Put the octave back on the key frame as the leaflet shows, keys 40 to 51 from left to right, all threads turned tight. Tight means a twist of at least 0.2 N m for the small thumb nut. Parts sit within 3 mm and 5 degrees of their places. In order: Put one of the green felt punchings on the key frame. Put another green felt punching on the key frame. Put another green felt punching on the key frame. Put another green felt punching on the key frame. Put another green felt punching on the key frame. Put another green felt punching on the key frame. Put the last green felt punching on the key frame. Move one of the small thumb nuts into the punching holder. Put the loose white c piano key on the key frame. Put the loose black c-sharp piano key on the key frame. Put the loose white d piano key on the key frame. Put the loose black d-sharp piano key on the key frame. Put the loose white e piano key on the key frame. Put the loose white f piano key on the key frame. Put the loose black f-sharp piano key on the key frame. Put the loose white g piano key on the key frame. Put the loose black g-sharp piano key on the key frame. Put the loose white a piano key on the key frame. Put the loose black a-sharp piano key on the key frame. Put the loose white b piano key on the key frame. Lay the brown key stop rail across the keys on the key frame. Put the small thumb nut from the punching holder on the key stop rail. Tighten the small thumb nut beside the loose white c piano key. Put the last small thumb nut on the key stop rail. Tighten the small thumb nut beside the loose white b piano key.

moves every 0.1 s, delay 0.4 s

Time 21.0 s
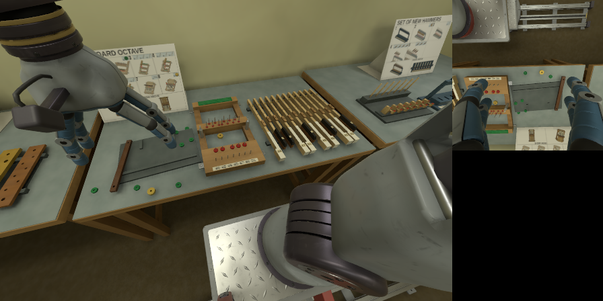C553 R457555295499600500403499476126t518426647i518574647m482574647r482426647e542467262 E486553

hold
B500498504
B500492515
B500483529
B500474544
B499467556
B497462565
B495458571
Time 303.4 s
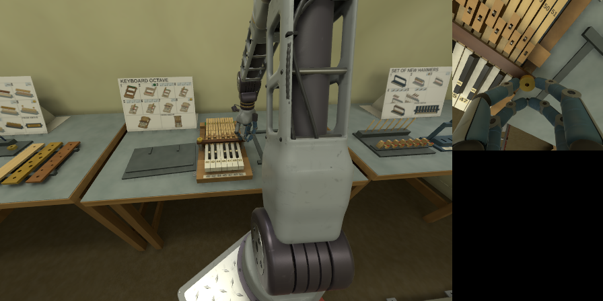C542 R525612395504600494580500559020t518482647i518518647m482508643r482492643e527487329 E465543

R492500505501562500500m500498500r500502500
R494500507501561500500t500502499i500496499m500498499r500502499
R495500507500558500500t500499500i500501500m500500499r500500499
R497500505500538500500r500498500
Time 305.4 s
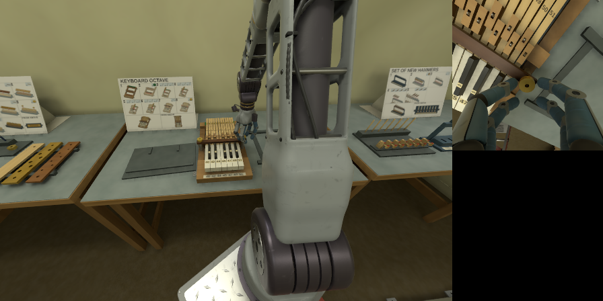C542 R525612396505600496566500575031t519477647i518524647m482523646r482477646e527487329 E465543

R497500508500440501500
R495500506500441500500
R494500505500441500500
R493500504500441500500
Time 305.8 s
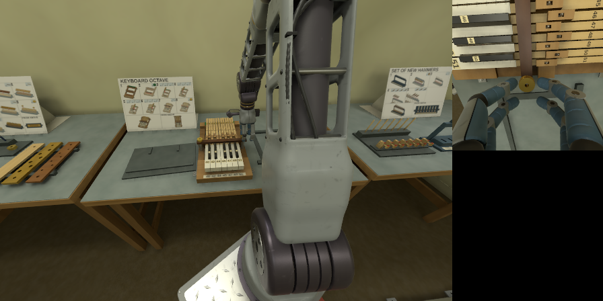C542 R526612400507600501483500599031t519477647i518524647m482523647r482477646e527487329 E465543

R492500502500442501500
R492500500500442501500
R492500499500442501500
R493500497500442500500
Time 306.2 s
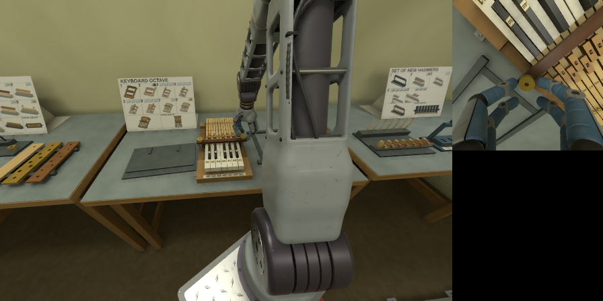C542 R524612403504600506413500550031t519477647i518524647m482523647r482477646e527487329 E465543

R493500496500442500500
R494500494500441501500t500504500i500496500m500496500r500503500
R496500493500440501500t500505500i500494500m500495500r500505500
R498500494500453500500t500505500m500495500
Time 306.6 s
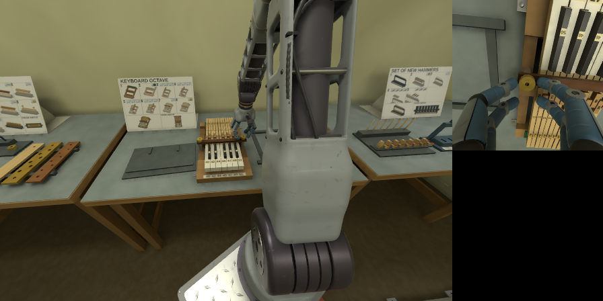C542 R521612403497600506405500467031t519477647i518524647m482523647r482477646e527487329 E465543

R499500497500476500500t500504500i500499500m500496500r500505500
Rt500504498i500492497m500494498r500506498
R500500500t500510496i500482493m500485494r500514494
Rt500515493i500475489m500480490r500519491
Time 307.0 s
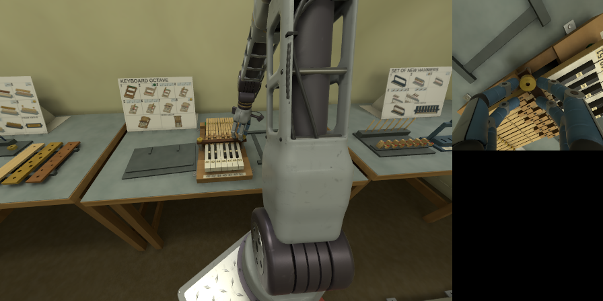C542 R518612400493600502472500404024t519480647i518521647m482520647r482480646e527487329 E465543

R501500502500514500500m500484492
R502499505500537500500i500477490m500491496r500509496
R504499507500554499500t500513495i500478491m500493497r500507497
R505499507500559499500
